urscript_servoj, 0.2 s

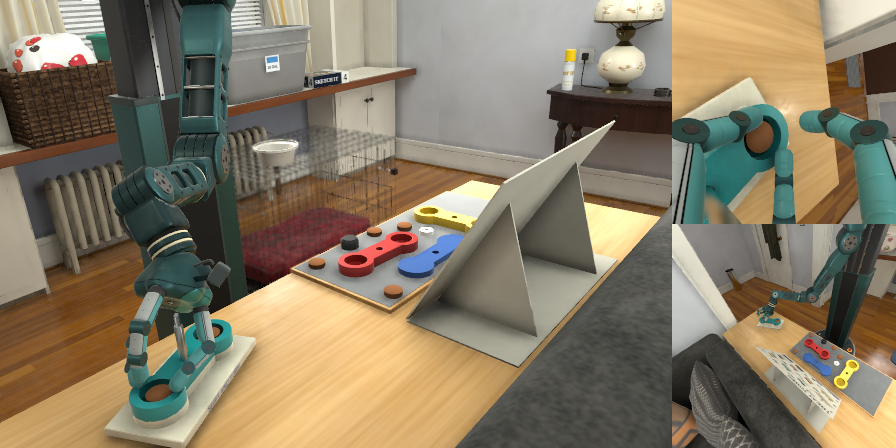R joints 52 23 79 31 -75 51, 476 -439 74, 39 -65 -65, -57 -72 39, 39, tips 0 -31 153, 22 12 151, -24 14 152. Torso joints 632. Base. Camera 1026 -680 490, -63 67 -38, 74 67 -5
servoj([0.9062, 0.4087, 1.3869, 0.5474, -1.3074, 0.8892])
rq_move(187)
set_thumb([0.000, -0.031, 0.153])
set_index([0.022, 0.012, 0.151])
set_middle([-0.024, 0.014, 0.152])
set_torso([0.632])
set_base([0.000, 0.000, 0.0000])

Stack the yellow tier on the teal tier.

rq_move(179)
set_index([0.025, 0.014, 0.152])
set_middle([-0.026, 0.015, 0.153])
set_base([0.000, 0.000, -0.0007])
